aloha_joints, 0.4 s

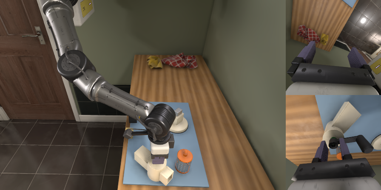R joints 31 55 -19 45 57 -80 -29, 457 -699 132, 1 0 -100, -4 100 0, 35. L joints 94 16 -66 92 -82 106 5, 495 1 560, -2 -15 -99, -96 -28 7, 94. Torso joints 545. Camera 412 -1063 679, -1 79 -61, 100 2 0
[1.642, 0.277, -1.156, 1.600, -1.424, 1.855, 0.093, 1.00, 0.544, 0.952, -0.333, 0.790, 0.998, -1.401, -0.504, 0.37, 0.545]

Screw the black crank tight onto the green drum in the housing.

[1.642, 0.277, -1.156, 1.600, -1.424, 1.855, 0.092, 1.00, 0.561, 0.954, -0.376, 0.769, 1.021, -1.386, -0.905, 0.37, 0.545]
